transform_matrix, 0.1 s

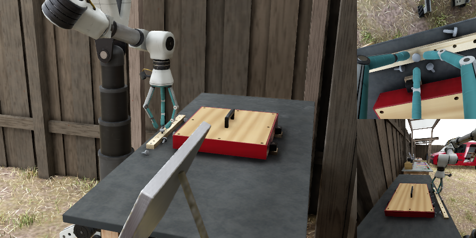R 331 -252 49, 0 0 -100, 67 74 0, 29, tips 0 -21 200, 18 10 200, -18 11 200. Base. Camera 890 -1595 521, -33 90 -30, 94 35 0
matrix: -0.743 0.669 0.001 0.331 0.669 0.743 -0.002 -0.252 -0.002 0.000 -1.000 0.049; gripper: 0.029; thumb: 0.000 -0.021 0.200; index: 0.018 0.010 0.200; middle: -0.018 0.011 0.200
base: 0.000 0.000 0.000

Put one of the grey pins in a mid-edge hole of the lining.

matrix: -0.743 0.669 0.003 0.331 0.669 0.743 -0.001 -0.252 -0.003 0.001 -1.000 0.034; index: 0.018 0.011 0.200
